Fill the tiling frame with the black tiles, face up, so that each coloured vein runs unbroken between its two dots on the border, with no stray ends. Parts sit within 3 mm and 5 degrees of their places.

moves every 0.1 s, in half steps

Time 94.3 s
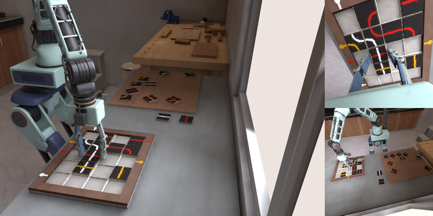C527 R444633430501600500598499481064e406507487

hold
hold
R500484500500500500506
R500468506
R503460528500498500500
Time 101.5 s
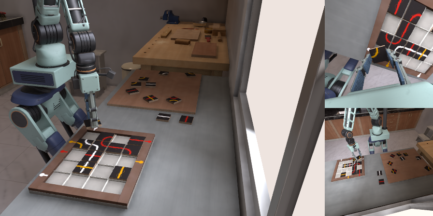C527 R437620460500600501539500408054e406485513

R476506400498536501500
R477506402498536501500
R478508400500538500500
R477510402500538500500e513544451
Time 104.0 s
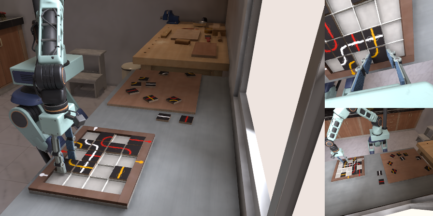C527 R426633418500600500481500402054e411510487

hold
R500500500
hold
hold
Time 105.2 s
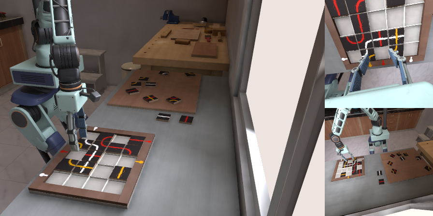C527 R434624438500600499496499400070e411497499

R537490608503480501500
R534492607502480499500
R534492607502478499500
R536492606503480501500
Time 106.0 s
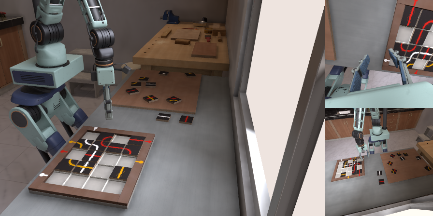C527 R450621484500600499526499403070e412483525

R536496604503480501500
R536498604502480499500
R534498607502480499500
R536498606502478499500
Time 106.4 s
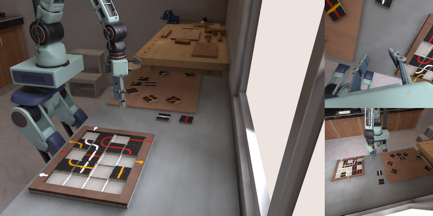C527 R458620507500600500541500409070e412480535

R536498606500478500500
R536500606501480502500
R536500606502480499500
R538500603502480499500
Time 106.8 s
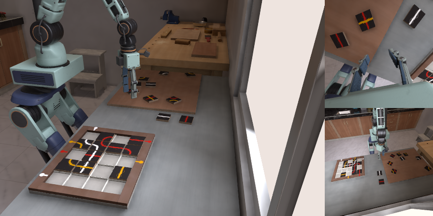C527 R466620531500600500555500416070e414480543

R536500606502480499500
R536500606502480499500
R536500606500480500500
R536502606500480500500
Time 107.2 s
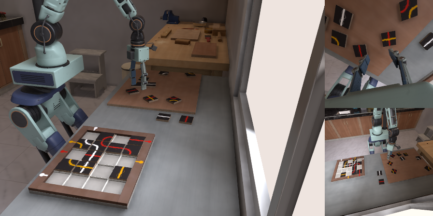C527 R475620554500600499566500425070e418482552

R536502606502480499500
R538502605502478499500e524518545
R538502603502480499500
R536504606502480499500
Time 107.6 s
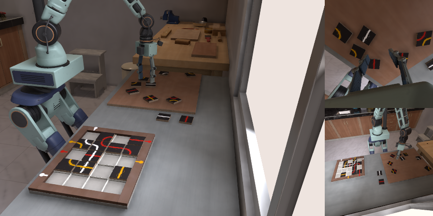C527 R483621577500600500577500436070e424486562

R536504606500480500500
R537506608500480500500
R537506608502478499500
R538506605501478497500
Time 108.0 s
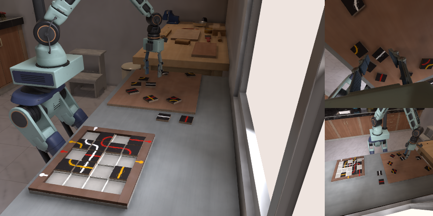C527 R491622600499600500586501450070e430493571

R538506605501480497500
R537510608502480499500
R536512606502480499500
R534512600502480499500
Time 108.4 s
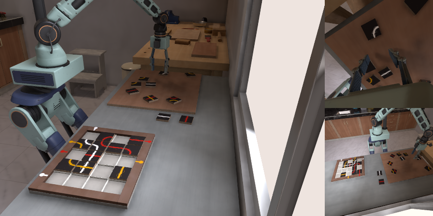C527 R499624623499600500593501463070e437504582

R532514595501480497500
R527518578501482497500
R521518562502486499500
R515516537502492499500
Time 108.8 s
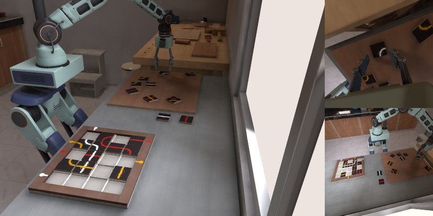C527 R505628639499600500597501474070e442517591

R508514516501496497500
R502508506
hold
R500500500500500500500
hold
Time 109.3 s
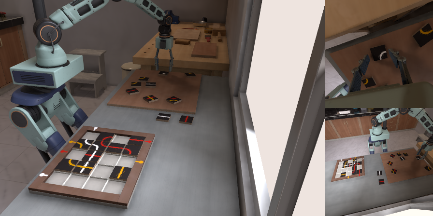C527 R505629640500600500597500476070e443519592

hold
R502512499
R502522499
R501522497
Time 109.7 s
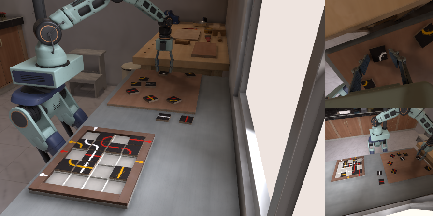C527 R505632640500600500597500476070e443520593

R499514498
hold
hold
R500500500500500500478
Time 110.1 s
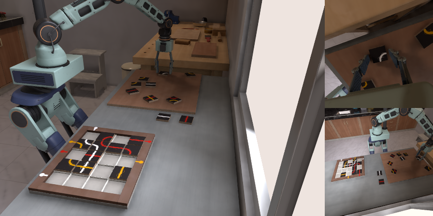C527 R505633640500600500597500476070e444521593

hold
hold
hold
hold
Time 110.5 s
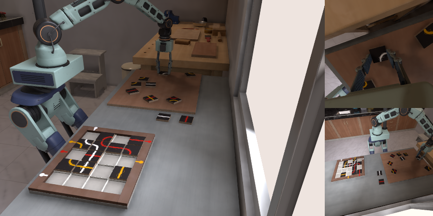C527 R505633640500600500597500476054e444521593

hold
R500500500500500500493
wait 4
R500482500500502500500
R498464494500506500500
R491460467500514500500
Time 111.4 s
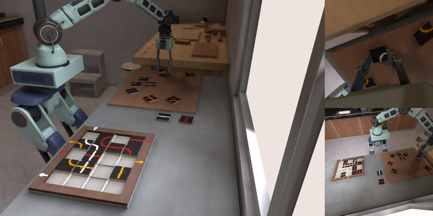C527 R505629639500600500596500473054e443519592

R482468434500524500500
R476476407500534500500
R469480392501540502500e470432455
R469486386499542503500e468438456
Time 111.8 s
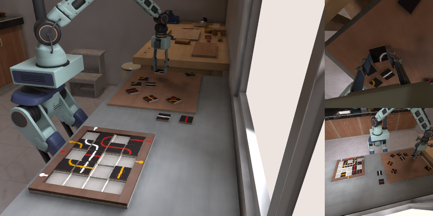C527 R499624618500600501586500449054e437504583

R469488386498542501500
R469490386498542501500
R467492386499542503500
R467494386499540503500
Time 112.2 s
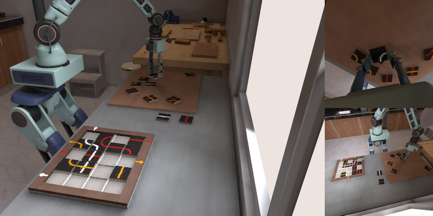C527 R492622593500600500565500424054e431494573

R469494386500540500500
R470494388500540500500
R470494388499542503500
R469496386499542503500
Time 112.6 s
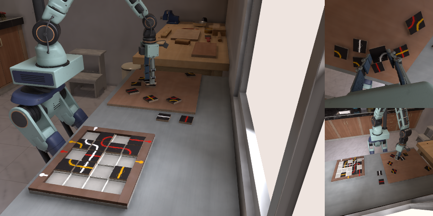C527 R485621568500600501539501408054e425487563

R469498386498542501500
R467498386498540501500
R469496386498542501500
R469498386500542500500
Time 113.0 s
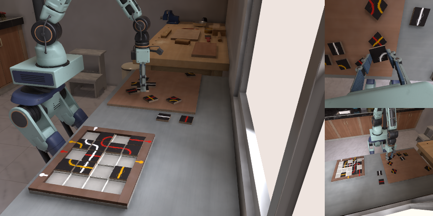C527 R478620543500600500508500400054e422484554

R469498386500542500500
R470498388499540503500
R469498386498540501500
R469500386498542501500
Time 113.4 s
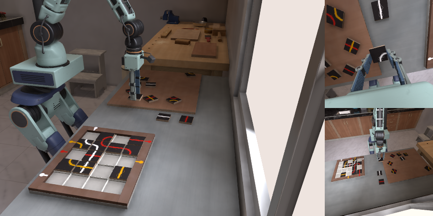C527 R471620519500600500477500403054e420483545

R469500386500542500500
R471502385500542500500e509510465
R469502384498542501500e511514464
R469500386498540501500
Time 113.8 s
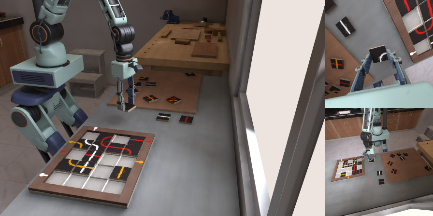C527 R464620494500600501448500415054e421485536

R469500386498542501500
R471502385498542501500
R469504386498542501500
R469504386500540500500
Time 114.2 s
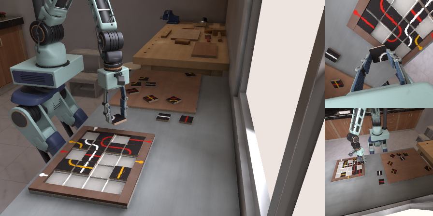C527 R457621469499600501424500435054e424490525

R469502386499540498500
R469504386497542499500
R470504388498542501500
R469506386498542501500
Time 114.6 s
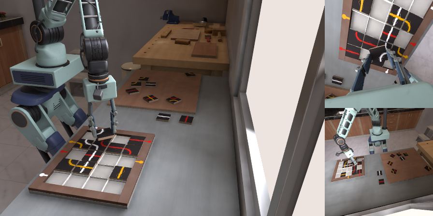C527 R450622444500600501408500462054e426498512

R469508386498540501500
R469508386497540499500
R469508386497542499500
R471510391498540501500
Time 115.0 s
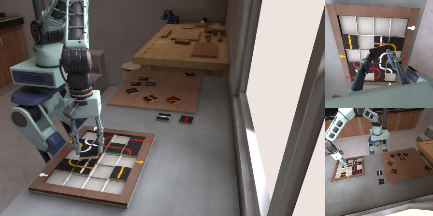C527 R443624419500600501400500492054e426511497

R474514399498540501500
R479516414497536499500
R482516434497528499500
R490514457497518499500
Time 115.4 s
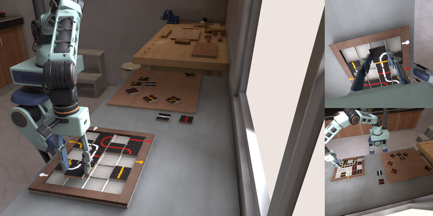C527 R438627402500600501401500517054e423526484

R495512479498508501500
R499506492
hold
R500500500499500498500
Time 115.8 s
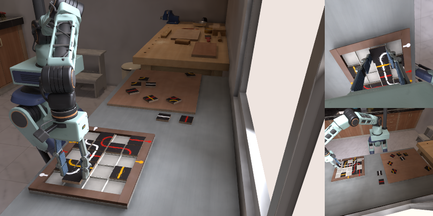C527 R438629400500600500402500519054e422529482

hold
hold
hold
R500506500
R499514498
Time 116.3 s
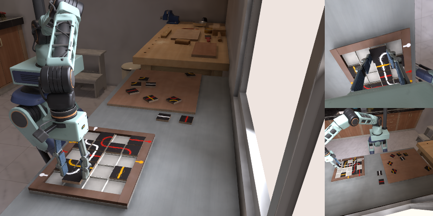C527 R438629401500600500402500519054e422529482

R499520498
R500520500
R500516500
R500508500
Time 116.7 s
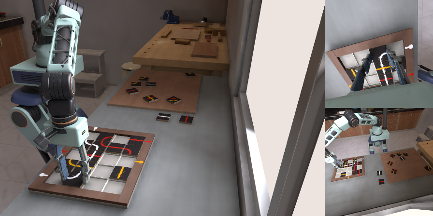C527 R438633400500600500402500519054e422531481

R500502500
hold
hold
R500500500500500500510
hold
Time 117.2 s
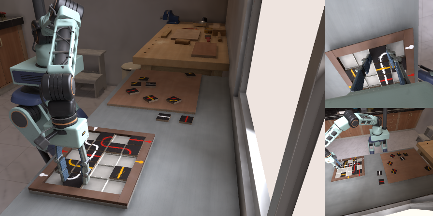C527 R438634400500600500402500519054e422531481

hold
hold
hold
hold
R500482500500500500506e506496504
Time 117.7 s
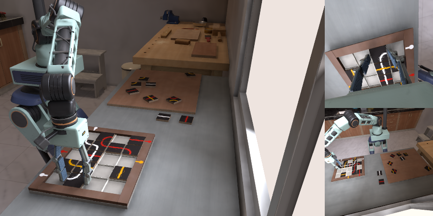C527 R438634400500600500402500519064e422531481

R502466506
R505464532
R508470561500498500500
R513474587501496502500
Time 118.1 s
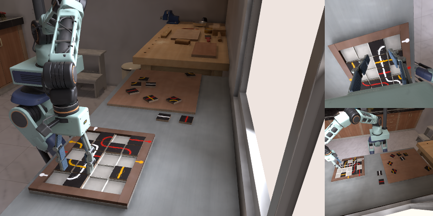C527 R439627407501600500402501518070e425522487

R514480603501496502500
R514486609503496501500
R514488609503496501500
R516492609503496501500
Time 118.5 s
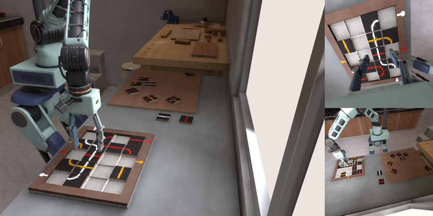C527 R442623430500600500401500515070e428506504

R517492611502496499500
R514494609502496499500
R514494609501496502500
R516496609501496502500e499464570
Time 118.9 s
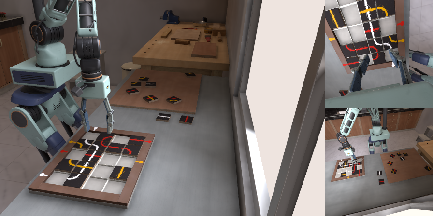C527 R446622453500600499401501512070e427495519

R516496609503496501500
R514498609503496501500
R514498609503496501500
R515498611503496501500
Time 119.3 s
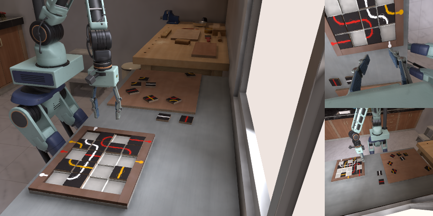C527 R449621477500600500400500509070e424487534

R515498607502496499500
R516500609500496500500
R514500609501496502500
R514500609503496501500
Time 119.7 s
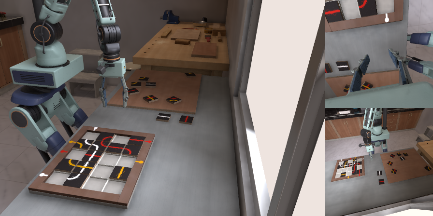C527 R453621501500600499400500506070e419482546

R514500609502496499500
R514502609502496499500
R514502609503496501500
R516504609501496502500
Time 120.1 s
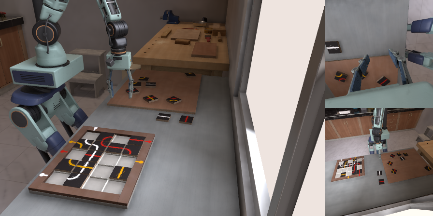C527 R457621525500600500400500503070e415480557

R516504609500494500500
R517504611e488502551
R514504609502496499500e490504552
R514506607503496501500e493506549
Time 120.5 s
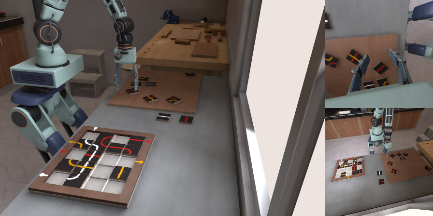C527 R460622549500600499400500499070e412480569

R515506607502496499500
R515508607502496499500
R515510607502496499500
R515512605500496500500
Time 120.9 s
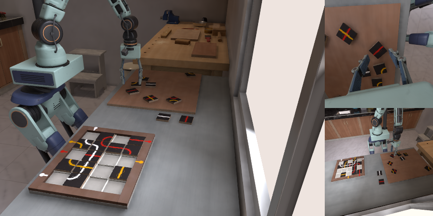C527 R464624572500600500400500496070e411483579

R514514597500496500500
R511516581502496499500
R510518560502496499500
R506516536
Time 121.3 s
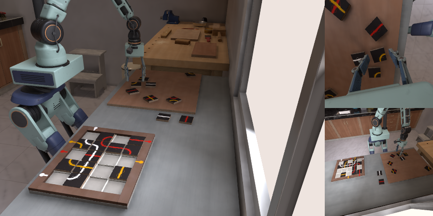C527 R466627590500600499400500494070e412487589

R503514520
R502508506
hold
hold
